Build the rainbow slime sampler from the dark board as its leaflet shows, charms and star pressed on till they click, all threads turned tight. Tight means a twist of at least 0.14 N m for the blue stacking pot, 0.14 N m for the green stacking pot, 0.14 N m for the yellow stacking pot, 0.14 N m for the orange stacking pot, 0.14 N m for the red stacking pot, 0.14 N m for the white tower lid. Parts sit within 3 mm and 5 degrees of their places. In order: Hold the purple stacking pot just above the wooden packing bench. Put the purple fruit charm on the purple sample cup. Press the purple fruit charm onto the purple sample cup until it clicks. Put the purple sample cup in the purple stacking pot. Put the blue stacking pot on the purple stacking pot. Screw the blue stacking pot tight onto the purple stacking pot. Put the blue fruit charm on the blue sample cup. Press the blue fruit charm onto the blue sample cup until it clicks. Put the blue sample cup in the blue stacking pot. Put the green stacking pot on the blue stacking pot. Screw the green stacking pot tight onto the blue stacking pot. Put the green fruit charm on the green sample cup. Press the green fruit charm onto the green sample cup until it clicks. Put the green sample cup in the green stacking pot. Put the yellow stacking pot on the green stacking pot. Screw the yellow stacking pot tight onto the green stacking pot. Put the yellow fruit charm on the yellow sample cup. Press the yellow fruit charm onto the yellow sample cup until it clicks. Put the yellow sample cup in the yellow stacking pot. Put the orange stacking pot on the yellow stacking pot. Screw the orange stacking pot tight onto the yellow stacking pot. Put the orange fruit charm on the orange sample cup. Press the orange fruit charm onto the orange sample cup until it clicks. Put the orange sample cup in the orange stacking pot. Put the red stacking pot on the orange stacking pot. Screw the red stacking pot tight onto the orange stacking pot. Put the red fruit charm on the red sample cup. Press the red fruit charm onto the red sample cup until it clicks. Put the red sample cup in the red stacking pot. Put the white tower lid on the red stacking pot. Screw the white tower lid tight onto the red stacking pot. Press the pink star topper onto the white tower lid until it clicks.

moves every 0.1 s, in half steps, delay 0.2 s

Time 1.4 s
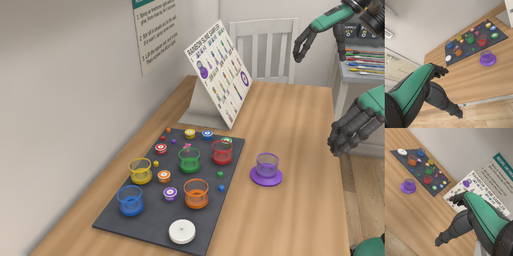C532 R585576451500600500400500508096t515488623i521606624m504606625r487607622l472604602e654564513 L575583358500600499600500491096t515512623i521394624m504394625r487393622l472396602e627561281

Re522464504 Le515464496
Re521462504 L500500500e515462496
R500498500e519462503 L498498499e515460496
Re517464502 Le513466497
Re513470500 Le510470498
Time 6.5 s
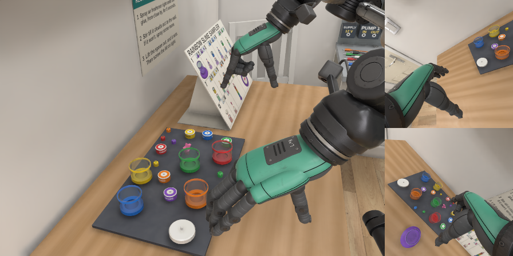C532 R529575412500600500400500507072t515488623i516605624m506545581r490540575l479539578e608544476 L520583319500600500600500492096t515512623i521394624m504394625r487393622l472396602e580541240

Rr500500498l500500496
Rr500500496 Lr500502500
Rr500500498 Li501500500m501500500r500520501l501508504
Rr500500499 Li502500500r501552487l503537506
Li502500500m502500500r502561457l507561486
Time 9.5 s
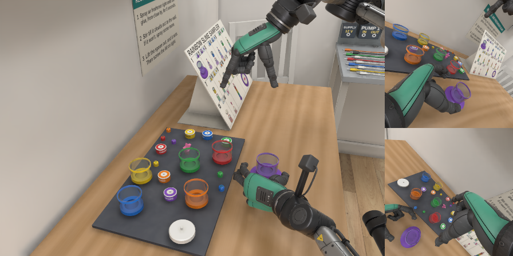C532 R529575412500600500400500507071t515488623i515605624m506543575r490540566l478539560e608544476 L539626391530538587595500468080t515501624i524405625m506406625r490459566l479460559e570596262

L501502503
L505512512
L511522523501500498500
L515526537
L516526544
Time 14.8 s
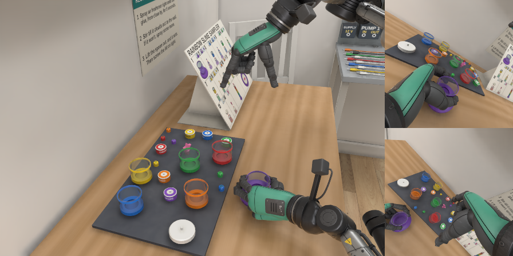C532 R530575412500600500400500507071t515488623i515605624m506543575r490540566l478539560e608544476 L534630388498537593600500502040t517482624i524429625m506425625r490457556l478459551e588615265

hold
hold
Lt498489498i500504499m499506499
L498504495t499496500i500501500m500502500
Lt500501500i500499500m500499500
Lt500501500i500498500m500499500
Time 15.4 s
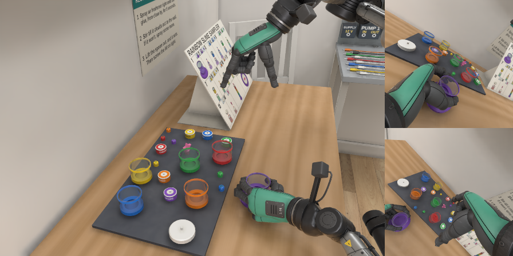C532 R530575412500600500400500507071t515488623i515605624m506543575r490540566l478539560e608544476 L534631388498537593600500502041t517483625i524429625m507425625r490457556l478459551e588616265

Lt500501500i500498500m500498500
Lt500501500i500498500m500497500
Lt499504500i500493500m500495500r500501501l500501501
Lt498510500i500487500m500490500r500501502l501502503
Lt498511500i500487500m500491500r500502506l500502505
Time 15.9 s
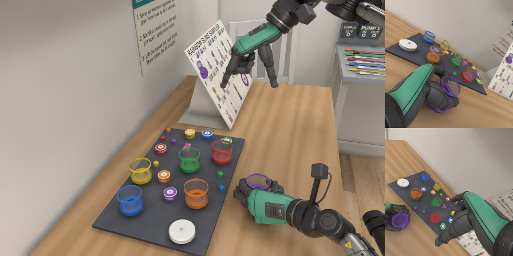C532 R529575412500600500400500507071t515488623i515605624m506543575r490540566l478539560e608544476 L534632387498538593600500502047t517486625i524426626m507422626r490457556l478459551e588616265

Lt499505500r500501504
Ll500500502
Lt500498500r500500502l501500502
L501498503
Lr500500502
Lr500500503l500500502
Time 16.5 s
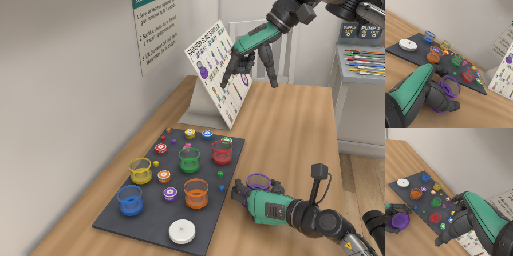C532 R529575412500600500400500507071t515488623i515605624m506543575r490540566l478539560e608544476 L534632387498538593600499502069t516495625i524411626m507412626r490459562l479461557e588615265

Lr500500503
Lr499500504
Lr499500504l500500501
R493508505t500505501i500490501 Lt499498500i500504500m500505500r500500502
R479522516t500511501i500485501
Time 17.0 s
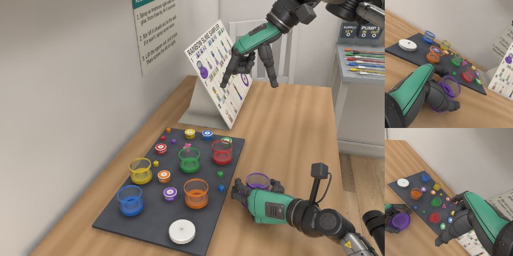C532 R529575412500600500400500507071t515488623i515605624m506543575r490540566l478539560e608544476 L534632387498538593600499502068t516495625i524411626m507412626r490459565l479461559e588616265

R458542531500498500500t500512501i500485501 Li500504500m500505500r500500499
R438562543500496500500t500513500i500487500 Lt500498500i500504500m500505500
R427574553500496500500t500512500i500487500 Li500504500m500505500
R422580557499496502500t500513500i500488500 Lt500498500i500505500m500506500
R420582558501496503500t500512500i500488500 Lt500498500i500505500m500506500
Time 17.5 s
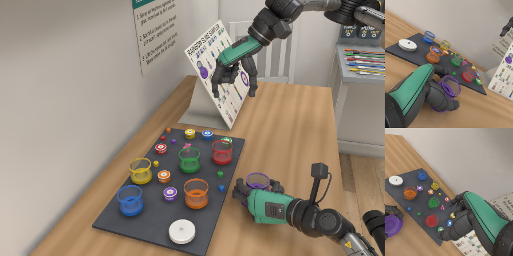C532 R519586419501600500400501505045t515504624i515584625m506543575r490540566l478539560e607547476 L534632387498538593600500502059t515492625i524417626m507419626r490459566l478461560e588616265

R420584558501496503500t500511500i500488500e471514490 Lt500497500i500505500m500506500
R420582558501496503500t500509500i500493500 Li500506500m500500499
R420580558499496502500t500509500i500495500 Lt500497499i500506499
R421580557499496502500t500503500i500499500 Lt500496500i500506500
R421578555501496503500t500507499i501489498m500500499r500500498l500501499 Lt500495500i500501500
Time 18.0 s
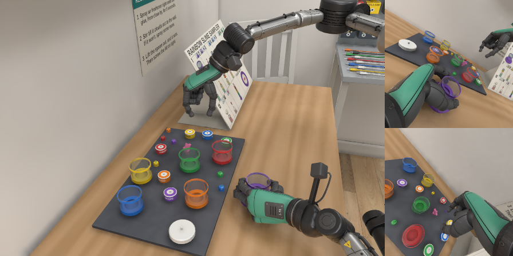C532 R498607434501600500400501502019t515521624i515568625m506543574r490540566l478539560e600552474 L534632387498538593600500502049t515489625i524426626m507423626r490459566l478461560e588615265

R433568549t500501500i500498500m500501500r500500499 Lt500493500i499503500m500503500
R451550536t500504500 Lt501480497i498510498m499510498r500500498l501499498
R469528522t501510498i501492498m500500499 Lt502468492i498517496m499515496r500500497
R485510508t500501500i500501500m500499500r500500501e488500492 Lt503465490i498518495m499516495l501499497
Rt499499501 Lt503464489i498520494m500519494r500500497
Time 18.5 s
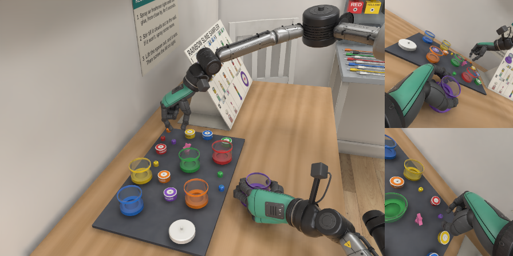C532 R482625446501600500400501499011t515527624i516563625m506544574r490540565l478539559e588558467 L534632388498538593600500502044t515485624i524428626m506424625r490459565l479461558e588615265

Rt499497501i499506501m500500501 Lt503465490i498521494l500500498
Lm499519494r500500497l500500498
R500500500500498500500 Lt502469492i498518495m499517495l500500498
Lt502475495i498515497m499513497r500499497l500499498
Li498515496l500499498
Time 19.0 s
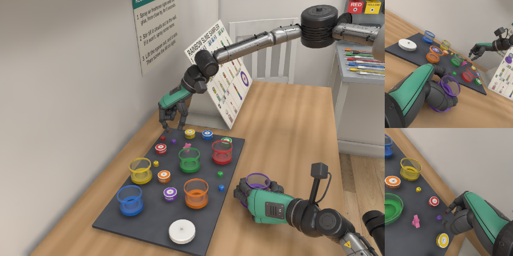C532 R481625446500600500400500499010t515529624i515564625m506543575r490540566l478539559e586558466 L534632388498538593600500502042t515483624i524429625m507425625r490459560l479460555e588616265

Lm499514496r500499497l500499498
Ll500499498
hold
Lr500499499
R500500500 Lt502471493i498516495m499515495
R500512500 Lt503467492i497518495m499517495
R498526499 Lt503464490i497520494m499518494
R496540498
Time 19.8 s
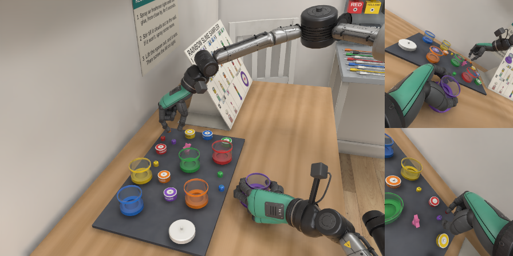C532 R481625446500600500400500499010t515529624i515564625m506543575r490540566l478539559e586558466 L534632388498538593600500502042t515484624i524429625m506425625r490458556l478458551e588616265

R495546497 L499500497m500518494
R498540499
R500526500499502502500
R500512500
Lt503468492i498518495m499516495
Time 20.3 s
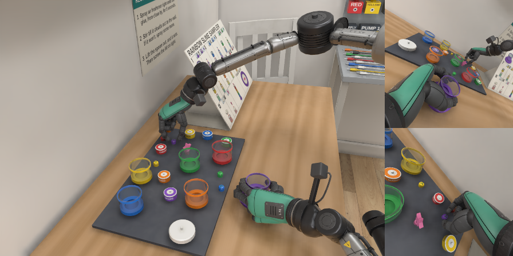C532 R480635446501600500400501498010t515529624i515564625m506543575r490540566l478539559e584562464 L534632388498537593600500502041t515484624i524429625m506425625r490457556l478458551e588616265

R500506500 Lt503475495i499515497m499513497r500499499
Rt501500500
Rt501503500i500499500 Lm500513496
R502500501t501505500i500496500 Lt502475495i498515496
R500498500
R500496500t500506500i500496500
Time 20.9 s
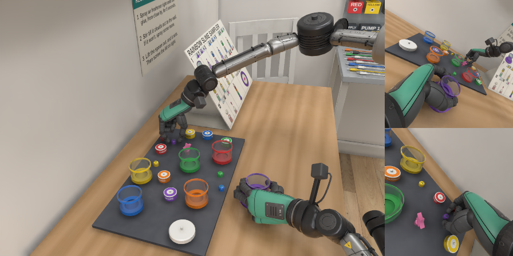C532 R480636446500600499400500499010t514528624i515564625m506543575r490540566l478539559e584563464 L534632387498538593600500502042t515484624i524429626m506425625r490457555l478458551e588616265

Rt500505500i500496500
Rt500501499i500498499
Rt501505498i501495498m500500497r500501498l501500499
Rr500500497l501500497
Rt501506499i501495499m500500497r500500497
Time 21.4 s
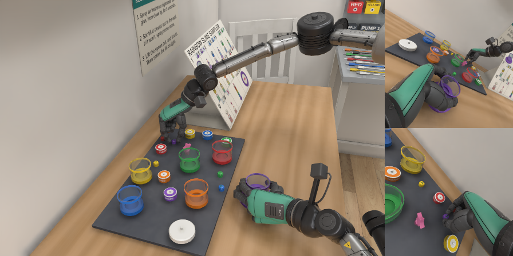C532 R480636446500600500400500499004t515533624i516560625m506543575r490540566l478539559e584563464 L534632387498538593600499502042t515484624i524429626m507425625r490457555l478458551e588616265

R500500500m500500497r500500497l500500498
Rm500500497r500500497l500500498
Rm500500497
hold
R500496500m500500497r500501498l500501499
R501478498
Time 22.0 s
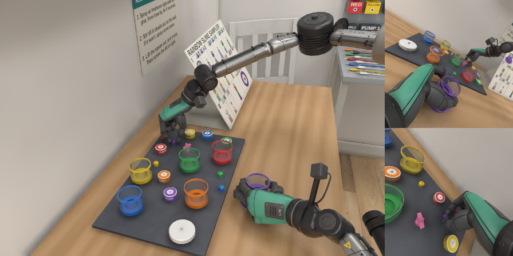C532 R480636446500600500400500499003t515533625i516560625m506544569r490540561l479540555e584563464 L534632387498538593600499502042t515484624i524429626m507425625r490457555l478458551e588616265

R500456491500498500500e505476503
R500440464500492500500
R502438434501486498500
R502452410501480498500
R502466398500478500500 Lt503473494i498515496m499514496
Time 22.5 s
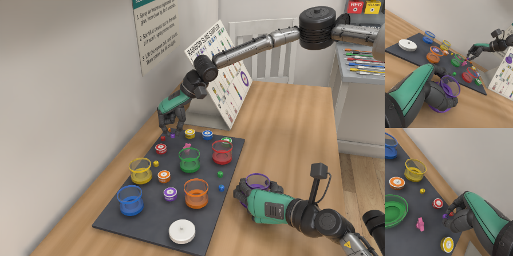C532 R480626441500600499400500496003t515533625i516560625m507544566r490541559l478541554e585559465 L534632387498538593600500502042t515484624i524429626m507425625r490457555l478458551e588615265

R503482394500476500500e477490479 Lt503469492i498517495m499515495
R502488392500476500500e471490472 Lt503471493i498516495
R502498392500476500500e469496469 Lt503473494i498515496m499514496
R502506392500478500500e467500463 Lt503469492i498517495m499515495
R502520396500478500500e466508461 Lt503466491i498518495m499517495
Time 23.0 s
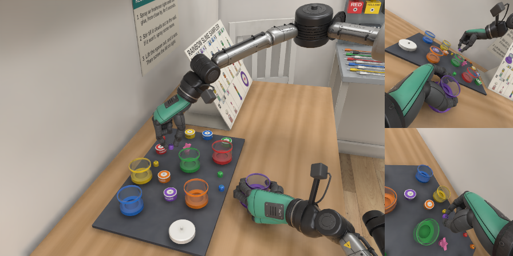C532 R480620414500600500403500476003t515534625i516559625m507544566r490541559l478541554e579556460 L534632387498538593600500502042t515484624i524429625m507425625r490457555l478458551e588616265

R502522403500478500500e465512458 Lt504464490i497519494m499518494
R502522423498484499500e474512467 Lt503472494i498515496m500514496
R501514449497490501500 Lt503473494
R502508474499494502500 Lt503470492i498517495m500515495
R502504487 Lt503471493i498516495
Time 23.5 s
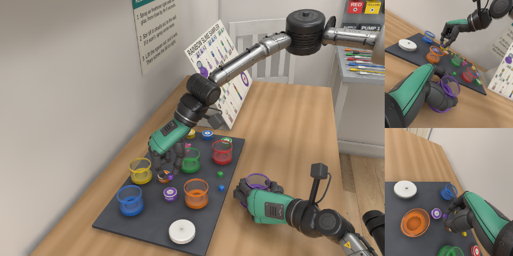C532 R481625390500600500409500459003t515534625i516559625m507544566r490541559l478541554e571557450 L534632387498537593600500502042t515484624i524429625m506425625r490457555l478458551e588616265

Lt502475495i498514497m499513497
hold
Li498514496m499513496
hold
R501500498 Lt503469493i498517495m499516495
R501510494 Lt503473494i498515496m499514496
R501518489 Lt503469492i498517495m499515495
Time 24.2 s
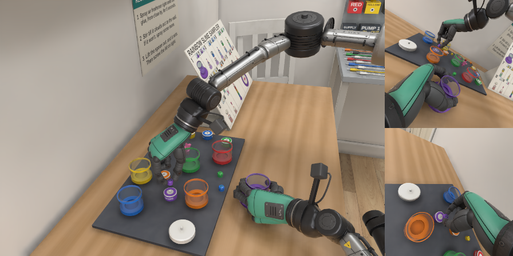C532 R481626388500600500410500457003t515534625i516559625m507544566r490541559l478541554e570558449 L534632387498538593600500502042t515484624i524429625m506426625r490457555l478458551e588616265

R499520493501500498500 Lt503466491i498518495m500517495
R499514497 Lt504464490i497519494m500518494
R498508499
R497506501 Lt503472494i498516496m499514496
R497506501 Lt503473494i499515496
